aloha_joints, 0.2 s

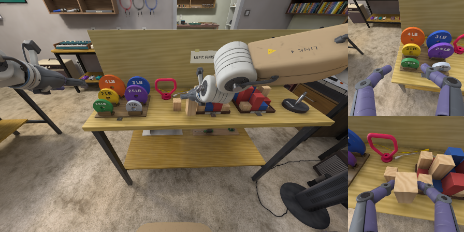R joints 123 9 -113 98 -60 -28 -100, 582 -82 130, 80 11 -59, 13 -99 0, 37, tips 0 -27 146, 0 27 147. L joints 150 49 -120 126 -74 -17 -98, 502 353 220, 79 14 -59, 18 -98 0, 60, tips 0 39 146, 0 -37 147. Torso joints 365. Base. Head 0 41. Camera 122 1 422, 75 0 -66, 0 -100 0
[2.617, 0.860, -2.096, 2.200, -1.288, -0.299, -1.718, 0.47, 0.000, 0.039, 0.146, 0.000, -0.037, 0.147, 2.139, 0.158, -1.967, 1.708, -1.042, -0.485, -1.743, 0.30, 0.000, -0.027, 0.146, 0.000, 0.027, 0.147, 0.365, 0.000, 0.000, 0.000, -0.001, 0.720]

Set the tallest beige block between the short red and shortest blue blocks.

[2.617, 0.860, -2.096, 2.200, -1.288, -0.299, -1.718, 0.48, 0.000, 0.039, 0.146, 0.000, -0.038, 0.147, 2.227, 0.180, -1.911, 1.680, -1.089, -0.376, -1.776, 0.18, 0.000, -0.019, 0.144, 0.000, 0.014, 0.143, 0.366, 0.000, 0.000, 0.000, -0.001, 0.720]
